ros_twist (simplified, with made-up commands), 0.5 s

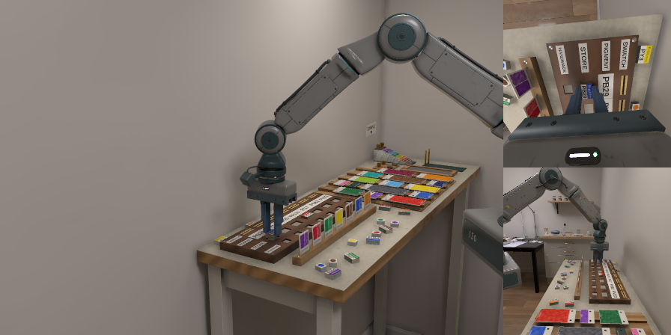R 613 -180 22, 0 0 -100, 77 -64 0, 20. Base. Camera 756 1027 491, -8 -96 -25, -100 9 -2

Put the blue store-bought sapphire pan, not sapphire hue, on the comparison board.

twist: {linear: {x: -0.001, y: 0.001, z: -0.015}, angular: {x: 0.00, y: 0.00, z: 0.00}}
gripper: {position: 0.015}
cmd_vel: {linear: {x: 0.000, y: 0.000}, angular: {z: 0.000}}
